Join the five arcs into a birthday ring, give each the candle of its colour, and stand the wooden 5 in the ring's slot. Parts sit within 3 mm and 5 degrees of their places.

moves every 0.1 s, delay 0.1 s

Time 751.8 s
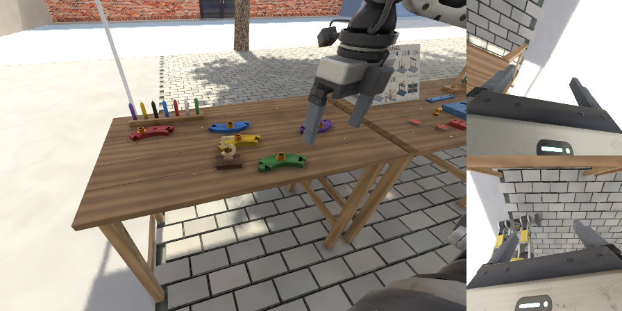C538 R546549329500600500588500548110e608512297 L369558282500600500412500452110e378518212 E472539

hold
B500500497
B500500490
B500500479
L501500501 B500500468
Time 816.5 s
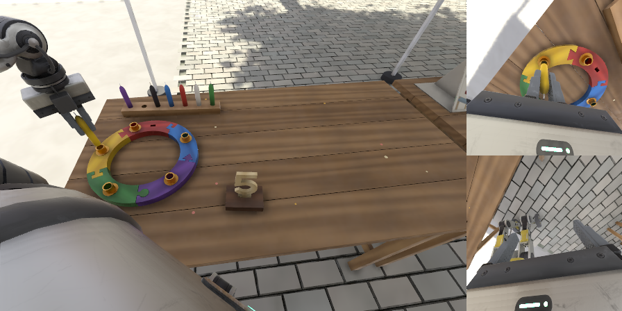C550 R610545242500600500585500448110e614508173 L406589345500600500577500563016e382534277 E531550

L500507500
L500508500
L500509500
L500509500
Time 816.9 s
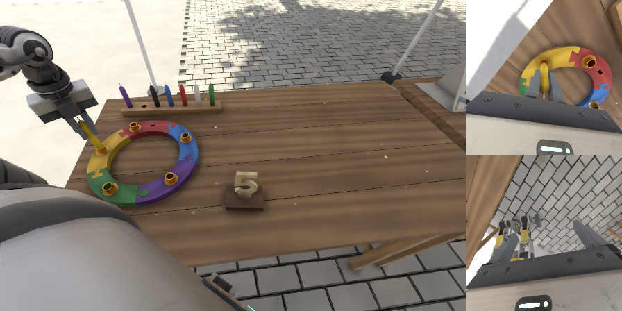C550 R610545242500600500585500448110e614508173 L406593345500600500577500563016e382533278 E531550

L500510500
L500511500
L500511500
hold
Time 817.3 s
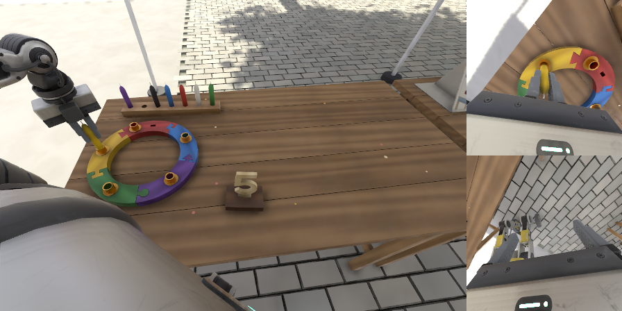C550 R610545243500600500585500448110e614508173 L406596346500600500577500563016e382533278 E531550

hold
hold
L500505500500500500516
hold
hold
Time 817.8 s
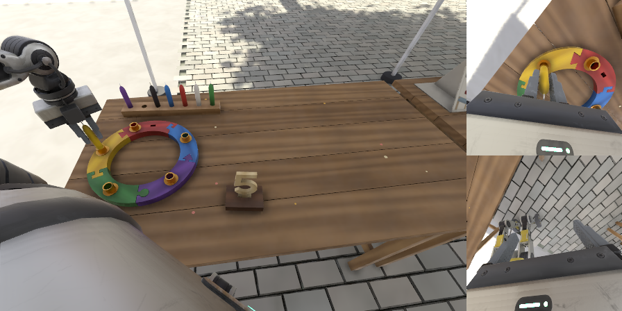C550 R610545242500600500585500448110e614508173 L406597345500600500577500563032e382533278 E531550

hold
hold
hold
L500493500
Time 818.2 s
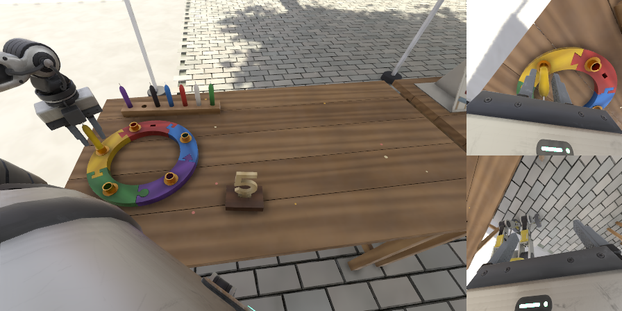C550 R610545242500600500585500448110e614508173 L406597345500600500577500563032e382533278 E531550

L500485500
L500476500e500502499
L500470500e500503499
L500467501e500503500
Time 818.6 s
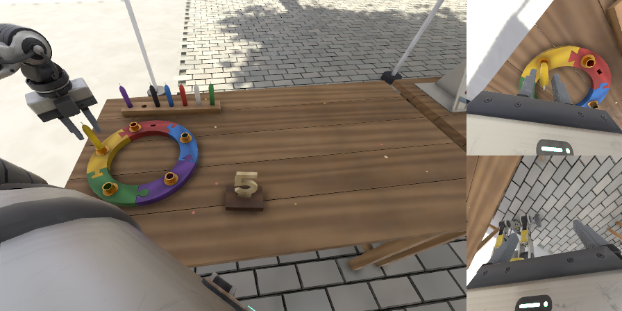C550 R610545242500600500585500448110e614508173 L406590345500600500577500563032e382533277 E531550

L500469503500500500505
L501475513
L502482527
L503488543
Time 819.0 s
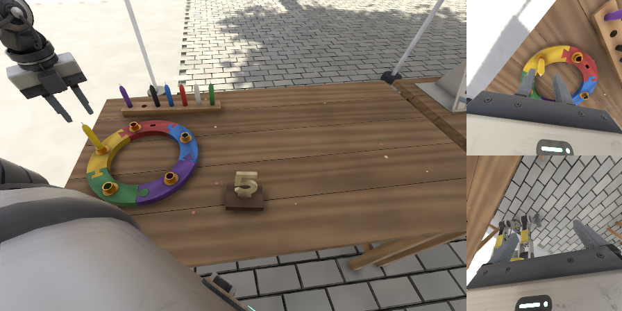C550 R610544242500600500585500448110e614508173 L406577349500600500577500563037e382533280 E531550

L504493555
L505497562
L506500563
L505503560
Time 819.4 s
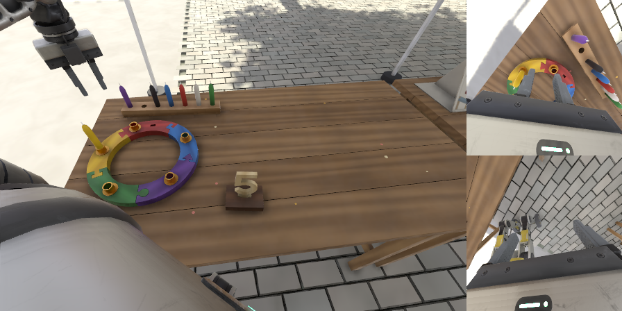C550 R610544242500600500585500448110e614508173 L408575373500600500577500563037e390528300 E531550

L504506554
L503510543
L502515531
L500516517
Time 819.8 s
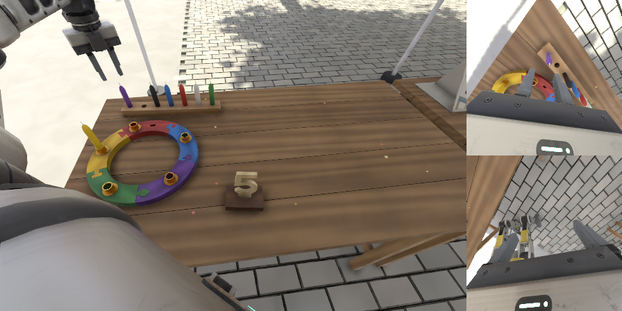C550 R610544242500600500585500448110e614508173 L410579394500600499577500563037e410526322 E531550

L499514506
L499508501
hold
hold
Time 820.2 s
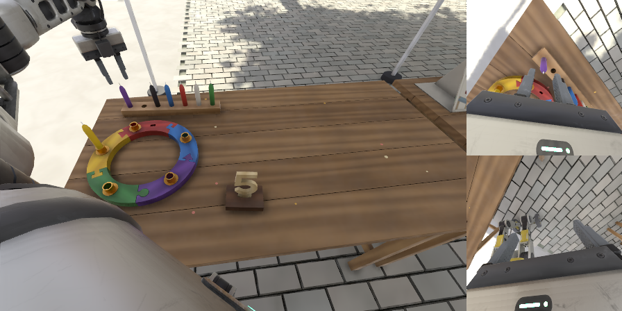C550 R610544242500600500585500448110e614508173 L410582396500600500577500563037e412527324 E531550

L499500500
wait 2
L499505500
L499511499
L499521499
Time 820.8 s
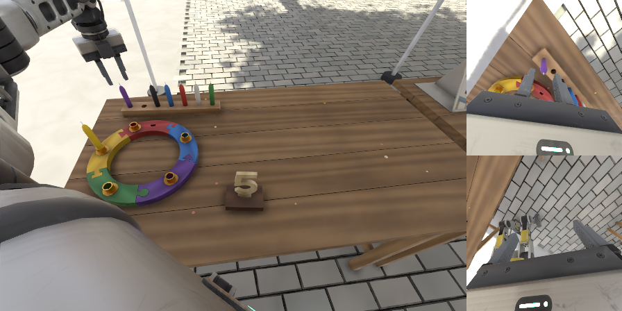C550 R610544242500600500585500448110e614508173 L410584396500600500577500563037e412527324 E531550

L500529500
L500530500e503507503
L500525500
L500517500
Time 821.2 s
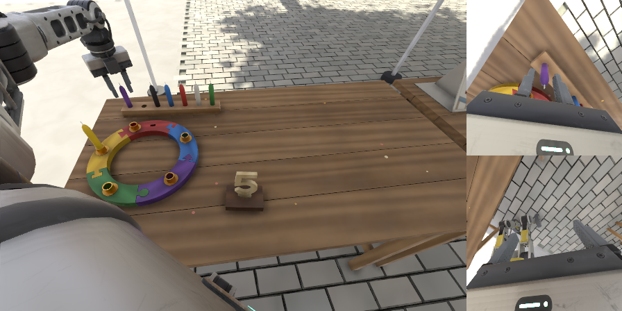C550 R610544242500600500585500448110e614508173 L410595396500600500577500563037e413530324 E531550

L500512500
hold
hold
hold
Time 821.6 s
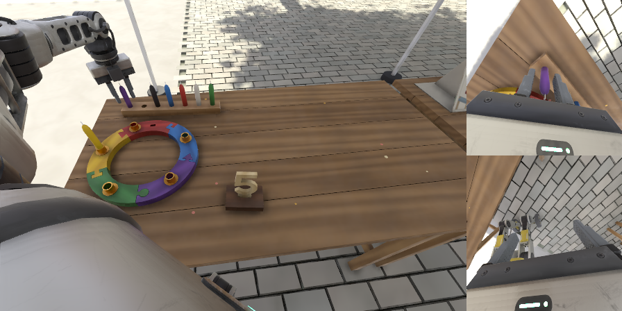C550 R610544242500600500585500448110e614508173 L410599396500600500577500563037e414532324 E531550

L500500500500500500463
hold
hold
hold
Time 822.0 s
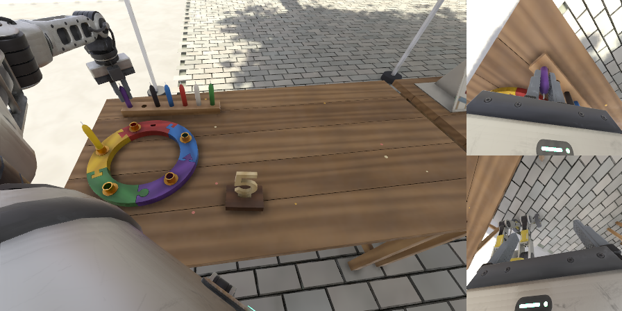C550 R610544242500600500585500448110e614508173 L410599396500600500577500563016e414532324 E531550

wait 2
L500494500
L500487500
L501481499
L503478496
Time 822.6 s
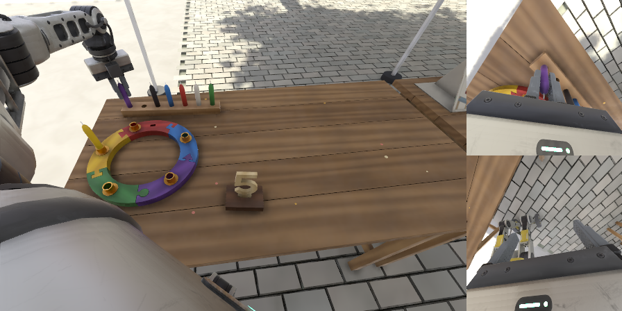C550 R610544242500600500585500448110e614508173 L410595396500600500577500563016e412530324 E531550

L510479485
L518482472
L526486461
L531490454
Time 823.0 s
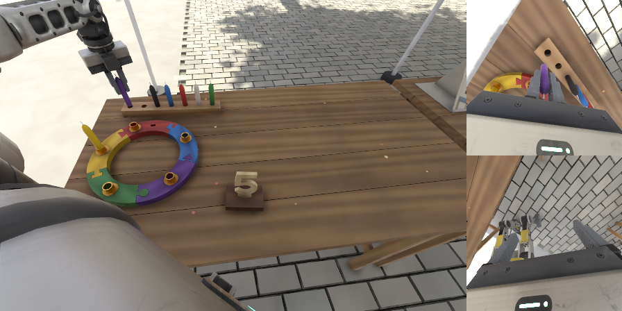C550 R610544242500600500585500448110e614508173 L415587387499600501577500563016e405528318 E531550

L534492450
L535493448
L536494448
L536496447
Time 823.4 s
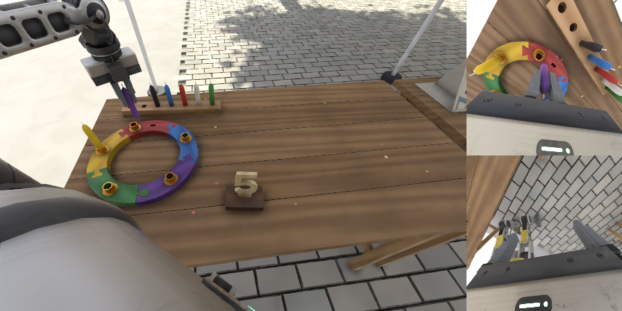C550 R610544242500600500585500448110e614508173 L431584364499600501577500563016e392528303 E531550

L536496447
L536496447
L535496448
L535497448
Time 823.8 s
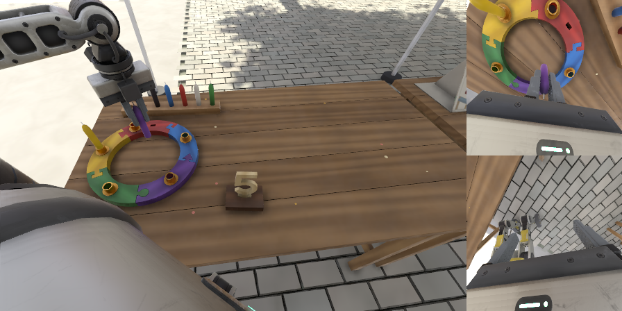C550 R610544242500600500585500448110e614508173 L447582342499600501577500563016e389528298 E531550

L533500451
L530504457
L523508467
L515512478
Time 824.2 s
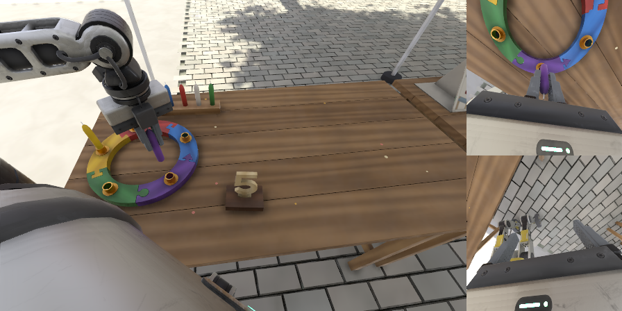C550 R610544242500600500585500448110e614508173 L459583324500600501577500563016e390528300 E531550

L507513489
L503512496
hold
L500502500
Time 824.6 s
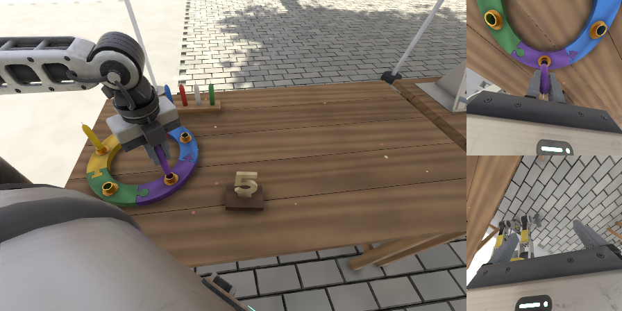C550 R610544242500600500585500448110e614508173 L461588321500600500577500563016e391528302 E531550

L500500501
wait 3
L500504501
L499509502
L499510502
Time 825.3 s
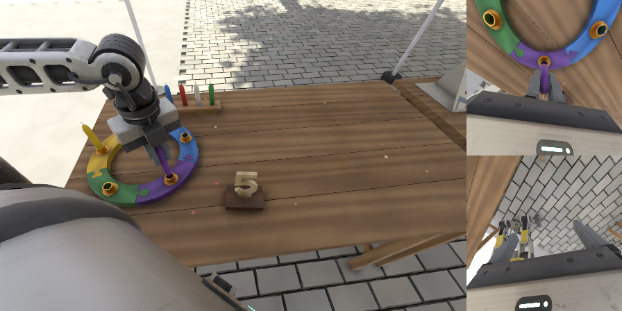C550 R610544242500600500585500448110e614508173 L461588321500600500577500563016e391528302 E531550

L500508501
L500507500
L500508500
L500509500
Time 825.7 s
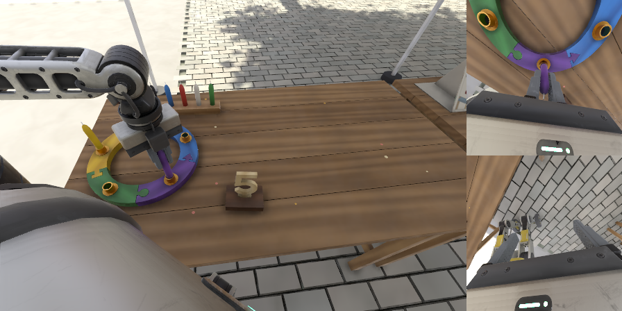C550 R610544242500600500585500448110e614508173 L460592321500600500577500563016e391528302 E531550

L500510500
L500511500
L500510500
L500507500
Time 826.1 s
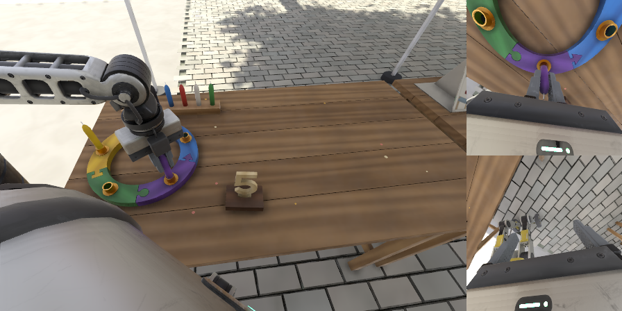C550 R610544243500600500585500448110e614508173 L460596321500600500577500563016e392528303 E531550

hold
hold
L500505500499500500516
hold
hold
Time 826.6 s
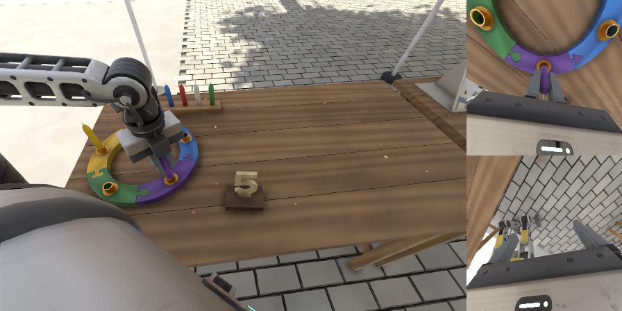C550 R610545243500600500585500448110e614508173 L460596321500600500577500563027e392529303 E531550

hold
hold
hold
L500494501
